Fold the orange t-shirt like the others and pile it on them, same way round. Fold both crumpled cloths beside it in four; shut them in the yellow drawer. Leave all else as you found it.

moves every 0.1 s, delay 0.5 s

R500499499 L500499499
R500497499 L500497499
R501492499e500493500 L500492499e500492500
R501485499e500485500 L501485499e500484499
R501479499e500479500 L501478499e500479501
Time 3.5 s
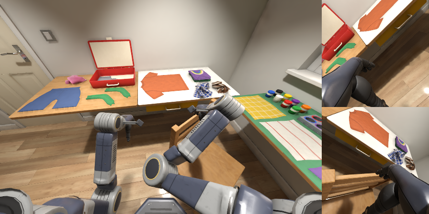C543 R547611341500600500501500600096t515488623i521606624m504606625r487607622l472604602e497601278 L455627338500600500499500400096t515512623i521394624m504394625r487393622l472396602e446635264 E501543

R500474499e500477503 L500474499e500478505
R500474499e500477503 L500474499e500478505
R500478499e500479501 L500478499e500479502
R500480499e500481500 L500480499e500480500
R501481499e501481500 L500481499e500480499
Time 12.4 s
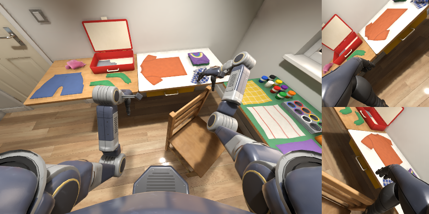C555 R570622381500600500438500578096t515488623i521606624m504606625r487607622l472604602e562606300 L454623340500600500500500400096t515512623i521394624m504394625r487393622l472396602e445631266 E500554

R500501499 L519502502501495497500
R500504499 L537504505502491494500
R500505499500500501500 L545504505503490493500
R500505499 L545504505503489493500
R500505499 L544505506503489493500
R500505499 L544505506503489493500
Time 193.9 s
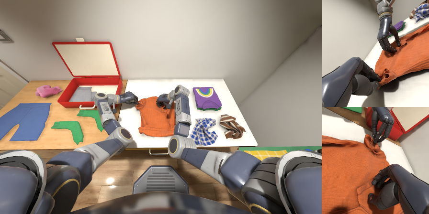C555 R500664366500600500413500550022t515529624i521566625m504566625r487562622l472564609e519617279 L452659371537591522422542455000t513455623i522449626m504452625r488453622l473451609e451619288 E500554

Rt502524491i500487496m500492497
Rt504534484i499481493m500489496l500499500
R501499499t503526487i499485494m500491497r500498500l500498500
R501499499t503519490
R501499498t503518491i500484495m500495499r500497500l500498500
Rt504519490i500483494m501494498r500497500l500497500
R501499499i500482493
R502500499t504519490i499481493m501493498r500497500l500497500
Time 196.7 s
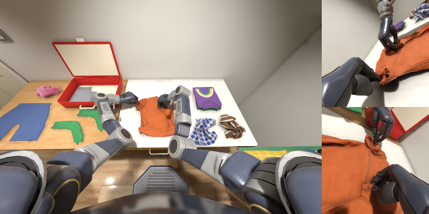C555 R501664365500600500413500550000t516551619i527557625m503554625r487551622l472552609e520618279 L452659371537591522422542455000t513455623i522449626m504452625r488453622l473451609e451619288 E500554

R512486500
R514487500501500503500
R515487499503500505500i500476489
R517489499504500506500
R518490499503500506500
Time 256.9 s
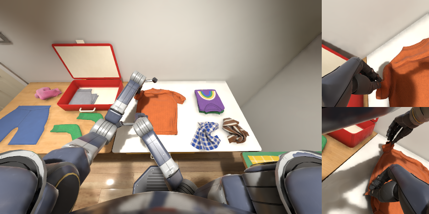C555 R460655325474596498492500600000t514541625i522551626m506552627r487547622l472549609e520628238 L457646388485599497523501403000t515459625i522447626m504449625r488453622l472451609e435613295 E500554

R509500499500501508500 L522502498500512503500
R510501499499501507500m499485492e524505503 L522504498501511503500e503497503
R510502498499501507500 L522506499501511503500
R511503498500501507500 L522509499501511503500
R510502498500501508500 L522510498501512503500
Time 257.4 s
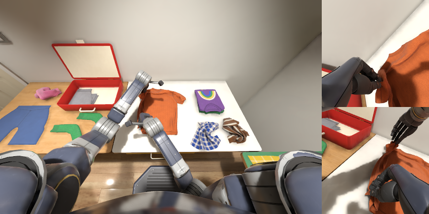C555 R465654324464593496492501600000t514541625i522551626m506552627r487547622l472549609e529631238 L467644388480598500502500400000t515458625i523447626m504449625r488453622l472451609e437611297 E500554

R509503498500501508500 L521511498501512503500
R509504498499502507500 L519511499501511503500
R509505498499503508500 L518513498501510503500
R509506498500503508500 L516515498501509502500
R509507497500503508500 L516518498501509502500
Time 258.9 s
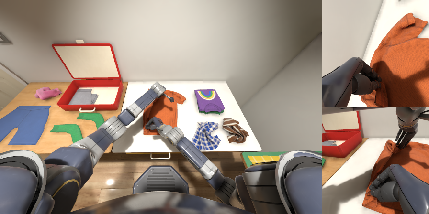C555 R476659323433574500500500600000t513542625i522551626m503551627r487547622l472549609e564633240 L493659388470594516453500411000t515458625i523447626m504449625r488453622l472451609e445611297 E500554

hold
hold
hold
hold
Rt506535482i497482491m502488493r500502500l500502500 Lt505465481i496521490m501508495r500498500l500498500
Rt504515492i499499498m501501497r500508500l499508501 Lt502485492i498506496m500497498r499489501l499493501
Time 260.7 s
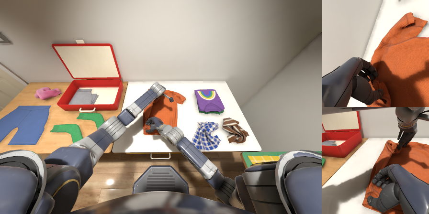C555 R476659323433574500500500600032t515524624i521570625m504570625r488570622l472572609e564633240 L493659388470594516453500412031t515477625i521430625m504430625r487430622l472428609e444611297 E500554

R501499499
R501499499 L500499499
hold
R500499499
R501498499 L501498499
R502498499 L503498499
R503498499 L504498499
R503498499 L505498499
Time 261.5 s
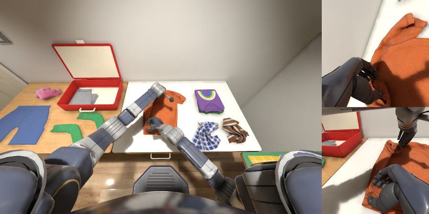C555 R476659323433574500500500600032t515524624i521570625m504570625r488570622l472572609e564633240 L493659388470594516453500412031t515477625i521430625m504430625r487429622l472428609e445611297 E500554

R504497499 L506497499
R506497499 L506497499
R506497499 L505497499
R506496498 L504496499
R508495499501499497500 L502495498500499499500
R509495499501498494500 L500495498500497496500
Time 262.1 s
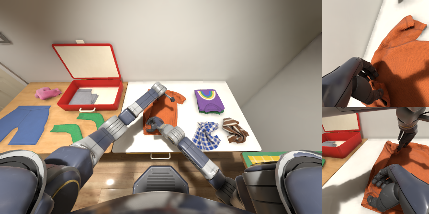C555 R477658323433574500500500600032t515524624i521570625m504570625r488570622l472572609e565633239 L495659388470594516453500412031t515477625i521430625m504430625r487429622l472428609e446611298 E500554

R510494500502498492500 L497495499499497494500
R512493501502498491500 L496493499499497494500
R516492502502498491500 L496492498499496494500
R520491502502497491500 L497491497499496494500
R523490502503497491500 L496491496499497494500
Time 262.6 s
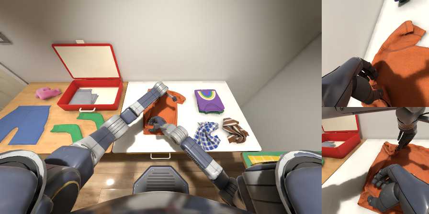C555 R481657323434575500500500600032t515524624i521570625m504570625r488570622l472572609e568632239 L498657388470594516453500412031t515477625i521430625m504430625r487429622l472428609e447610299 E500554

R525489503503498491500 L495490496500497494500
R528489504502498491500 L494488496500497495500
R530488505502497491500 L493487496499496495500
R532487505502497491500 L493487495499496494500
R534487505502498491500 L492487495499497494500
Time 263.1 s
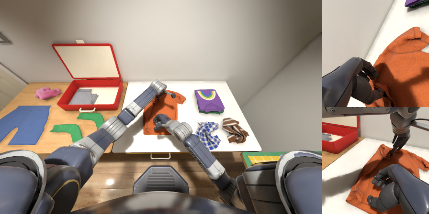C555 R490653324447585500495497600031t515524624i521570625m504570625r488570622l472572609e567632239 L497654387480597513460504409031t515477625i521430625m504430625r487429622l472428609e445611297 E500554

R536487506502498491500 L490486495499497494500e490501498
R537486506502498491500 L490485495499497494500
R539485507503497491500e450506501 L489484495499497494500
R541485506502497491500e422503509 L488483494499496494500
R533487505502498492500e433498516 L489487495499497496500
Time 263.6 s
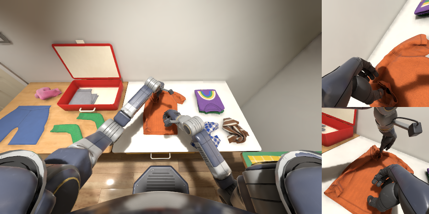C555 R506647327462592502489494599031t515524624i521570625m504570625r488570622l472572609e566632238 L494648385490599511466507406031t515477625i521430625m504430625r487429622l472428609e441614295 E500554

R514494501e468496510
hold
L501499499
hold
hold
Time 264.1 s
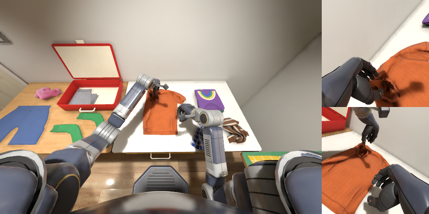C555 R528639332478597505484492598031t515524624i521570625m504570625r488570622l472572609e545634239 L488639383501600509473509404031t515477625i521430625m504430625r487429622l472428609e436615293 E500554

hold
R499500498
R499500498
hold
hold
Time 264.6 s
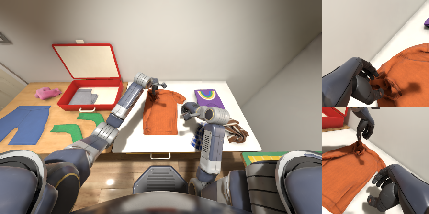C555 R532638332481598505483492598031t515524624i521570625m504570625r488570622l472572609e537633241 L487638382502600508474509404031t515477625i521430625m504430625r487429622l472428609e436615292 E500554

R478502496500496499500t500505500i500495500m500495500r500494500l500495500 L498503500500505500500t500494500i500507500m500508500r500506500l500505500
R456505492500492497500 L497508501500511500500i500510500m500509500
R449506491500490496500i500495500m500495500r500494500l500495500 L496510502499513501500t500494500i500504500m500504500l500505500
R452505491500490497500t500504500i500495500m500495500r500495500l500495500 L496509502499513501500t500495500i500504500m500503500r500505500l500506500
R455505492500490497500t500504500i500496500m500495500l500495500 L496508501499513501500t500498499i500501500m500501500
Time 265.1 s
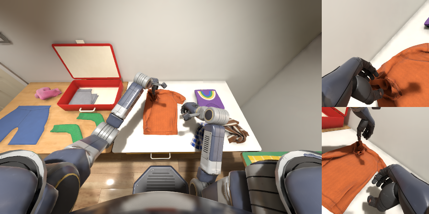C555 R532638332481598505483492598031t515524624i521570625m504570625r488570622l472572609e538633241 L487638382502600508474509404031t515477625i521430625m504430625r487429622l472428609e436615292 E500554

R457507492500490497500e483498499 L497508501499513501500t501489496i500506498m500504499
R459507492501490497500i500498500m500499500e482497499 L498508501499513501500t500496499i500501500m500501500
R461507492501490497500t501508498i500494499m500497499e482496499 L498508501499512500500t501489497i500505498m500502499
R465507493500490497500t500501500i500498500m500499500 L498508500499512500500t501485495i500507498m500503499
R468507494500490497500i500501500 L498508500499513501500t499504502i500499501m500500501
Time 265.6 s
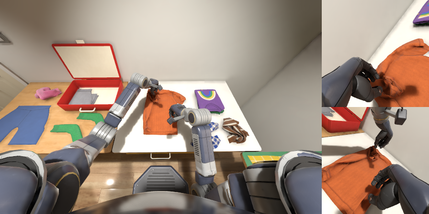C555 R512640329486599503469493595021t515529624i521564626m504565625r487563622l472566609e540633239 L486642383502600507457507410018t515470625i521437625m504437625r487436622l472434610e434615293 E500554

R471507494500490498500m500501500 L499508501499513501500t499504501i500498501m500500501
R473508495500490498500 L500508501499513501500t499511504i500496502m500498501
R477509495500491497500 L500508500499513501500
R480508495501491497500 L500508499499513501500
R484508496501490497500 L500508499499512501500
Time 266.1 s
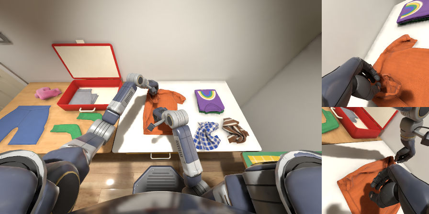C555 R492644325491600501453495588009t516535623i521558625m504560625r488561622l472563609e531632239 L485647384503600504439505421004t516461622i521442624m504440624r487439622l472437609e432612295 E500554

R487509496500490497500 L500508500499512501500
R490511497500492499500 L500508500500510500500
R492512497500494500500 L501509499500507500500
R493513497500494500500 L501509498500505500500
R494514497500494500500 L501509499500505500500
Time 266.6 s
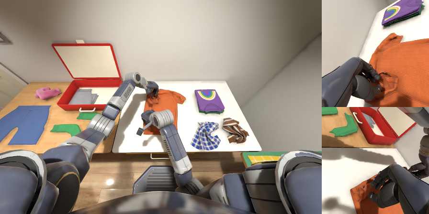C555 R477649323497600500436499577013t515533624i521561625m504560625r488561622l472563609e525630240 L484652384501600501420501441011t515466624i521440626m504440625r487439622l472437609e434608299 E500554

R495514497500495501500e500500499 L501509499500506500500
R496512498500495501500 L502508499501506500500
R497509498500494500500 L502505499501506500500
R499507498501495500500 L502503499500505500500
R501504499501497500500 L503502499500503500500
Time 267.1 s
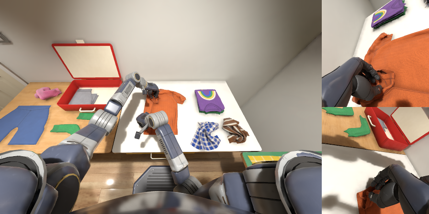C555 R471655321500600499426501567013t515533624i521561625m504561625r488561622l472563609e524630241 L484657385501600500411500454012t515467625i521440626m504440625r487439622l472437609e436605302 E500554

R504502499500499500500 L505501499
R507501499 L508500499
R510500499 L511500499
R512500499 L513500499
R514500499 L513500499
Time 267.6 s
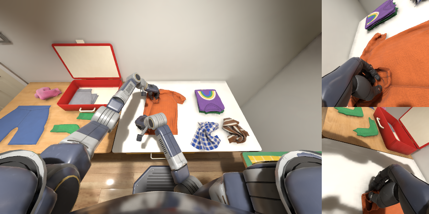C555 R469662321500600499419501559013t515533624i521561625m504561625r488561622l472563609e525630241 L484661385501600500407501464012t515467625i521440626m504440625r487439622l472437609e439602305 E500554

R513500499 L513500499
R512500499 L513499499
R510500499 L512499499
R510500499 L511500500
R509500499 L511500500
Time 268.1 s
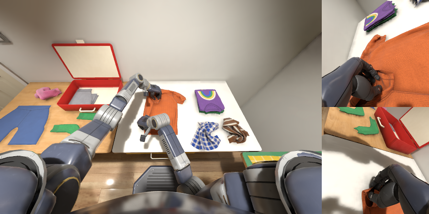C555 R472663321500600500418500558013t515533624i521561625m504561625r488561622l472563609e528631241 L489662385501600500406501466012t515467625i521440626m504440625r487439622l472437609e443601306 E500554

R508499499 L511500499
R509499499 L511499499
R509500499 L510499499
R509500499 L510499499
R509500499 L510499499
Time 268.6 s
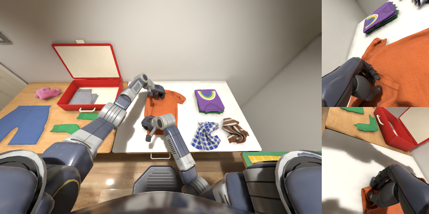C555 R479663321500600500418500558013t515533624i521561625m504561625r488561622l472563609e533632241 L496662385501600500406501466012t515467625i521440626m504440625r487439622l472437609e447598307 E500554

R510500499 L509499499
R511499499 L507499498500499500500
R513498500500504500500 L505498497500496500500
R513496500501507501500 L505496497501493500500
R514492500501509501500 L505493496501491499500
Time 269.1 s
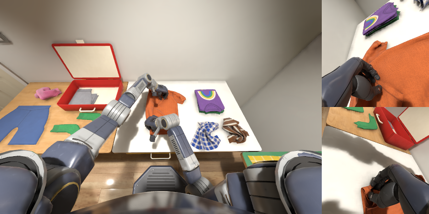C555 R483663321500600500418500558013t515533624i521561625m504561625r488561622l472563609e536633240 L501663386501600500406501466012t515467625i521440626m504440625r487439622l472437609e452596308 E500554

R516488500501509501500 L505489495500491498500
R517485501501509501500 L504487495500491498500e487510494
R518483501501509501500 L503485496501491499500
R520481502501509501500 L503483495501491499500
R521479502501509501500 L503481494501491499500
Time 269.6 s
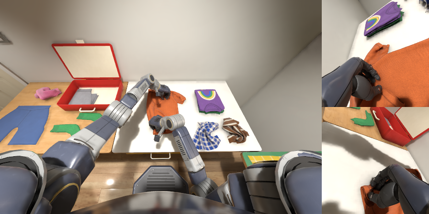C555 R489662321499600500421499562013t515533624i521561625m504561625r488561622l472563609e542634239 L505662386501600501408501460012t515467625i521440626m504440625r487439622l472437609e452598307 E500554

R521478502501509500500 L502480494501491499500
R520479502501509500500 L501481495500491499500
R512486501 L501489496500494499500
R504495499500502500500 L501496498
hold
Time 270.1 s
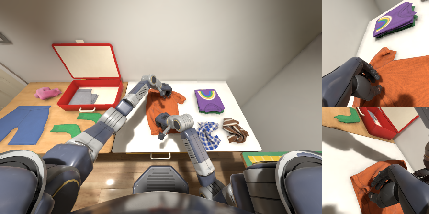C555 R499654322497600502433496575013t515533624i521561625m504561625r488561622l472563609e549634239 L508655384503600502416504445012t515467625i521440626m504440625r487439622l472437609e445604303 E500554

hold
R522495505500504500500t500496500i500504500m500505500r500505500l500505500 L485494493500495500500t500504500i500497500m500497500r500497500l500496500
R543490511500509500500t500492500i500508500m500508500r500508500l500508500 L471488487500488500500t500510500i500490500m500490500r500491500l501491500
R549487513500512500500i500507500e476499504 L467488483500486500500t500509500i500491500m500491500l500491500
R547488514500512500500e462497511 L470490481500486500500
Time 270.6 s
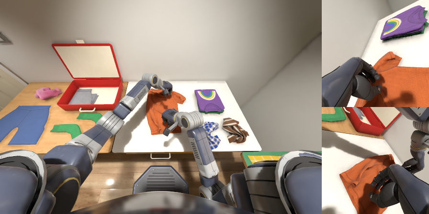C555 R507645323497600504443495582013t515533624i521561625m504561625r488561622l472563609e549634239 L509648382504600504424506435012t515467625i521440626m504440625r487439622l472437609e442607301 E500554

R542491517500511500500 L473493479499486500500
R538492519500511499500 L477495478499486500500
R532494521500511499500 L483497476499486501500
R526496523500512499500 L488499473499486501500e497514478
R520498528500512499500 L493501468499488501500e499515476
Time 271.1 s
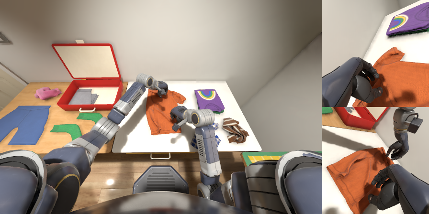C555 R519643327497600504451495587023t515528624i521566625m504566625r487567622l472568609e544634240 L501645379504600504432506427023t515472625i521434626m504434625r487433622l473431610e435613295 E500554

R516498533501511499500 L497504463499490501500e502516472
R515499538500511500500 L499508457498491501500
R514500541500512500500 L501511453498491501500
R514500543501512499500 L502514451498491501500
R513499542501511499500e493479534 L502515451498491500500
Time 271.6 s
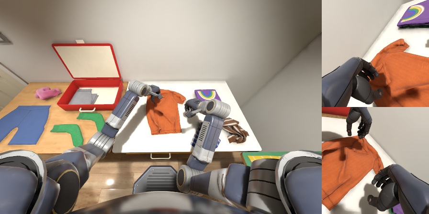C555 R541638339498600504473496596028t515525624i521568625m504568625r487569622l472571609e526630254 L488642366503600505456506410031t515476625i521430626m504430625r487430622l472428610e431622282 E500554

R510499539500511500500 L503516455498491500500
R508500534500512500500 L503516461498491501500
R506500525501512499500 L502515470498492501500
R503500516501511499500 L501514480499492501500
R500500508501507500500 L501513490
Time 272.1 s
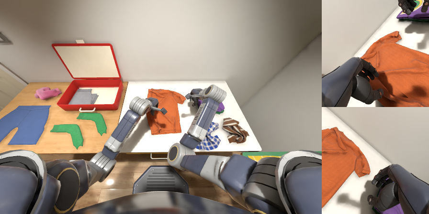C555 R550638360499600503494497600028t515525624i521568625m504568625r487569622l472571609e518620273 L487647342501600503474503404031t515476625i521430626m504430625r487430622l472428610e435631261 E500554

R500500503 L500513496
R500500500500500500500 L500513498
L500513498
R500500499 L500511499
L500509499
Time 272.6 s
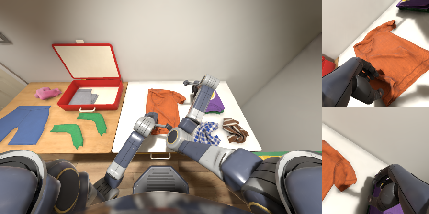C555 R554638376500600503514497599028t515525624i521568625m504568625r487569622l472571609e517612285 L488654325501600501489501401031t515476625i521430626m504430625r487430622l472428610e442634239 E500554

R500500500 L500507499
R500500500 L499504499
R500500500 L498502499
L497501499
L494501499
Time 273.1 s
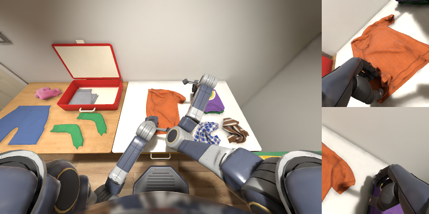C555 R555639377501600503517497598028t515525624i521568625m504568625r487569622l472571609e517612286 L488662323501600500491500400031t515476625i521430626m504430625r487430622l472428610e444634234 E500554

R500500500 L491501499i501499500
L489501500
R500500500 L489501500
L488501500
R501500499 L488501500i499499500
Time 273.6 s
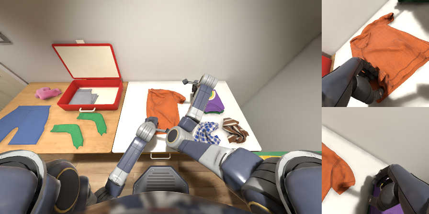C555 R555639378501600503517497598028t515525624i521568625m504568625r487569622l472571609e517612286 L488664323501600501491501400031t515476625i521430626m504430625r487430622l472428610e444633232 E500554

R501500499 L488501500
R500500500 L489501499
R500500500 L487501500
L487501500
R500500500 L487501500
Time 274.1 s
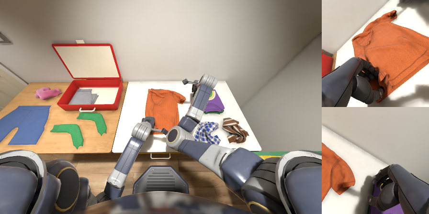C555 R555639378500600503517497598028t515525624i521568625m504568625r487569622l472571609e517612286 L482664323501600501491501400031t515476625i522430625m504430625r487430622l472428610e446633228 E500554

L488501499
L491501499t500501499
L494500500
R500500500 L497499500
L499497499
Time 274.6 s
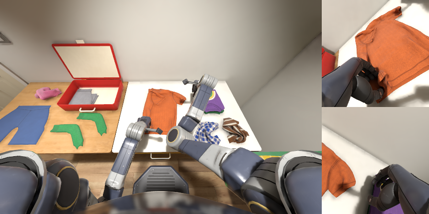C555 R555640378500600503517497598028t515525624i521568625m504568625r487569622l472571609e517612286 L476664324501600501491501400031t515476625i521430625m504430625r487430622l472428610e448632226 E500554

R501500500 L499493499t500498500i500501500r500505500l500505500
L500490499t501494499i500504499m500502499
R500500500 L501488499t501489498i500506499m500503499
L500486499r500502500l500502500
R500500500 L495485498501503500500t499505502i500497501m500498501r500495500l500495500
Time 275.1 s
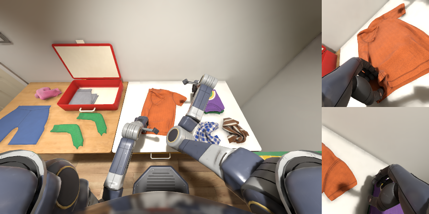C555 R555640379501600503517497598028t515525624i521568625m504568625r487569622l472571609e517612286 L472664324501600501491501400031t515477624i521430625m504430625r487430622l472428610e449632225 E500554

L491483496503506499500
R501500499 L484480493504507499500
R501500499 L477477492504507500500
R501501500 L472475491503508500500
L472475490503508499500
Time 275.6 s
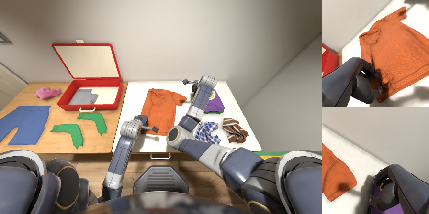C555 R555640379501600503517497598028t515525624i521568625m504568625r487569622l472571609e518611286 L472659324500600501491501400019t516468622i521435624m504432624r487435622l472433610e448632226 E500554

L482484494
L494495497501501500500
L499499499
hold
hold
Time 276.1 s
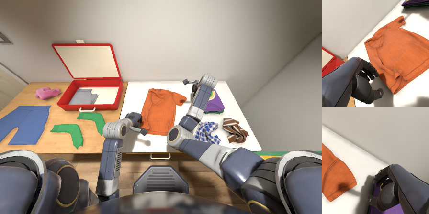C555 R556641379500600503517497598028t515525624i521568625m504568625r487569622l472571609e518611287 L462647321502600507478507403031t514476625i521430626m504430625r487429622l472427610e452631223 E500554

hold
hold
hold
R501499499
hold
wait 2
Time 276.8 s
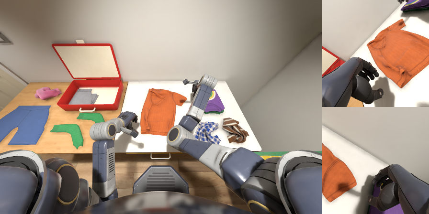C555 R556641380501600503517497598028t515525624i521568625m504568625r487569622l472571609e518611287 L457643320503600509474509404031t514476625i521430626m504430625r487429622l472427610e453631223 E500554

B504500500
B515501500
B528502500
B536503500
B536503500
B529503500
B514501500
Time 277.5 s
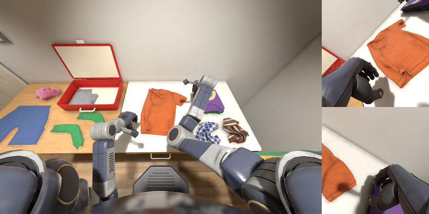C555 R556641380501600503517497598028t515525624i521568625m504568625r487569622l472571609e518611287 L457643320503600509475509404031t514476625i521430626m504430625r487429622l472427610e453631224 E500554

hold
hold
hold
hold
hold
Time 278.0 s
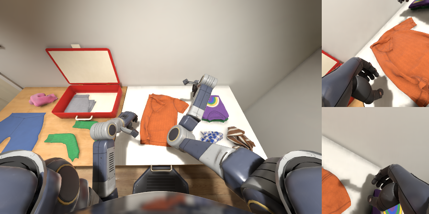C555 R556642379501600502517498598028t515525624i521568625m504568625r487569622l472571609e518611285 L457644319503600508474508404031t514476625i521430626m504430625r487429622l472427610e453631221 E500554

hold
hold
hold
hold
R498500497500494500500l500501500 L510500495500506500500t501497500i500503500m500503500r500503500l500502500
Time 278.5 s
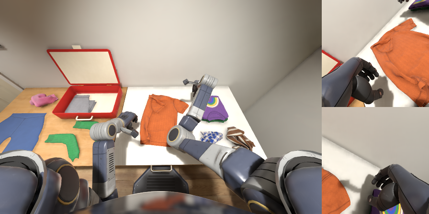C555 R556641380500600503517497598028t515525624i521568625m504568625r487569622l472571609e518611288 L457643320503600509475509404031t514476625i521430626m504430625r487429622l472427610e453631224 E500554

R496500495500487500500 L520501492499513500500t501494499m500501500l500503500
R496500494499485500500 L524501490499516501500t501489498i500505499m500502499
R496500494499485500500 L524501489500516501500t500499500i500501500m500502500
R495501493499484500500 L523501490500515500500
R496501493500484500500 L522501490499515500500
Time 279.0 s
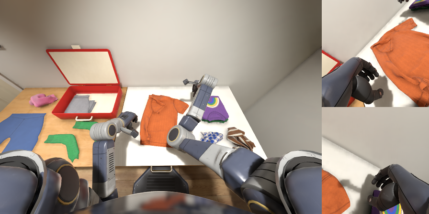C555 R556641380501600503517497598028t515525624i521568625m504568625r487569622l472571609e518611287 L457643320503600509475509404031t514476625i521430626m504430625r487429622l472427610e453631223 E500554

R496501495500485500500 L521501491499515501500
R496502495499485500500 L522502491499515500500
R495502495499485500500 L521502491499515500500
R495502495499485500500 L520502491500515500500
R496502495500485500500e504496507 L520502492500515500500
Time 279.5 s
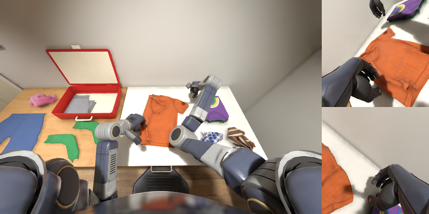C555 R553641377500600502490498600028t515525624i521568625m504568625r487569622l472571609e521613287 L469644315504600507449508414022t515471624i521434625m504433625r487432622l472430610e451631222 E500554

R496502495500485500500e504496507 L520503492499515501500
R495502495499485501500 L519503492499515501500
R496503495499484500500 L519502493500514501500
R496503496500484500500 L519502493500513501500
R496504495500484500500 L519503492499513500500
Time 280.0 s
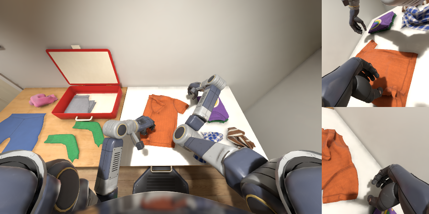C555 R551642374500600500462500592028t515525624i521568625m504568625r487569622l472571609e525613289 L481645310504600504427506432024t515473625i521433626m504433625r487432622l472430610e448632226 E500554

R496504495500484500500 L518503492499513500500
R496505496500485501500 L518503493500513501500
R496506496500485501500 L517504493500513501500
R496507496500484500500 L517504493500513501500
R497507496500484500500 L516505494500513501500
